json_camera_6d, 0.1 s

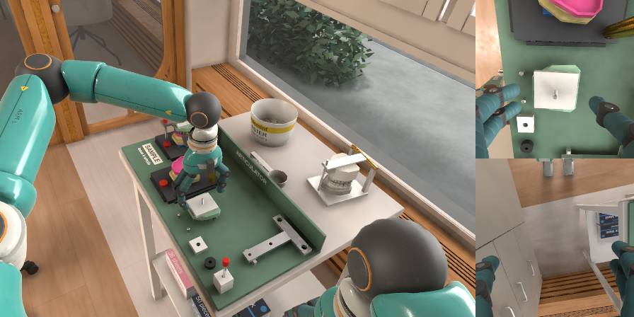R 111 262 434, -7 76 65, -40 -62 68, 126, tips 0 -75 146, 12 74 147, -12 74 147. L -84 85 830, -7 76 65, 85 -29 43, 80, tips 0 49 145, 12 -48 146, -12 -48 147. Camera 1553, 7 -76 -65
{"right": {"position": [0.111, 0.262, 0.434], "rotation": [-0.912, 0.215, -0.349, -0.404, -0.616, 0.676], "gripper": 0.126, "thumb": [0.000, -0.075, 0.146], "index": [0.012, 0.074, 0.147], "middle": [-0.012, 0.074, 0.147]}, "left": {"position": [-0.084, 0.085, 0.830], "rotation": [-0.514, -0.582, 0.630, 0.855, -0.286, 0.433], "gripper": 0.080, "thumb": [0.000, 0.049, 0.145], "index": [0.012, -0.048, 0.146], "middle": [-0.012, -0.048, 0.147]}}

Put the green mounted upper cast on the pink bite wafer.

{"right": {"position": [0.111, 0.262, 0.435], "rotation": [-0.912, 0.215, -0.350, -0.405, -0.616, 0.676], "gripper": 0.126, "thumb": [0.000, -0.075, 0.146], "index": [0.012, 0.074, 0.147], "middle": [-0.012, 0.074, 0.147]}, "left": {"position": [-0.085, 0.101, 0.844], "rotation": [-0.507, -0.585, 0.633, 0.859, -0.281, 0.428], "gripper": 0.080, "thumb": [0.000, 0.049, 0.145], "index": [0.012, -0.048, 0.146], "middle": [-0.012, -0.048, 0.147]}}
